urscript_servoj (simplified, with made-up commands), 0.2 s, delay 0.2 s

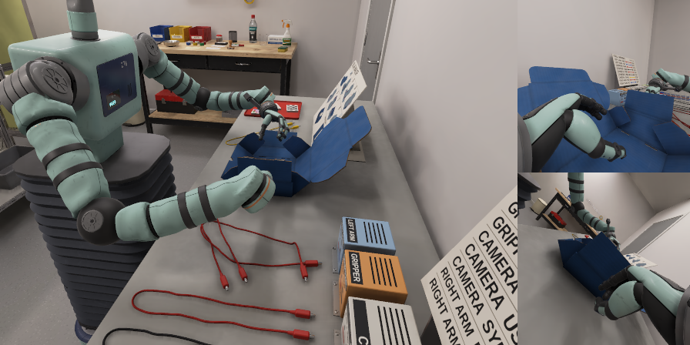R joints 38 35 -14 82 121 -91 -37, 515 -154 69, 5 38 -92, 11 92 39, 13, tips 14 37 100, 17 68 109, 4 57 103. L joints 30 40 -18 95 115 -58 13, 503 117 116, -18 -80 -58, -87 41 -29, 58, tips 13 -5 105, 18 -75 106, 3 -75 106. Torso joints 271. Base. Camera 584 -821 532, -11 86 -50, 99 13 1
right: servoj([0.6547, 0.6084, -0.2505, 1.4312, 2.1203, -1.5949, -0.6430])
right: rq_move(214)
right: set_thumb([0.014, 0.037, 0.100])
right: set_index([0.017, 0.068, 0.109])
right: set_middle([0.004, 0.057, 0.103])
left: servoj([0.5153, 0.6920, -0.3182, 1.6604, 2.0093, -1.0180, 0.2327])
left: rq_move(72)
left: set_thumb([0.013, -0.005, 0.105])
left: set_index([0.018, -0.075, 0.106])
left: set_middle([0.003, -0.075, 0.106])
set_torso([0.271])
set_base([0.000, 0.000, 0.0000])

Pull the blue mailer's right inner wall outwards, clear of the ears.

right: servoj([0.6634, 0.6778, -0.1727, 1.4645, 2.3349, -1.6456, -0.6161])
right: rq_move(124)
right: set_thumb([0.012, 0.014, 0.105])
right: set_index([0.018, 0.070, 0.105])
right: set_middle([0.003, 0.064, 0.106])
left: servoj([0.7842, 0.6811, -0.4731, 1.5736, 1.9843, -1.2665, 0.1072])
left: rq_move(0)
left: set_thumb([0.013, 0.009, 0.104])
left: set_index([0.018, -0.087, 0.105])
left: set_middle([0.003, -0.087, 0.105])
set_base([0.000, 0.000, 0.0001])
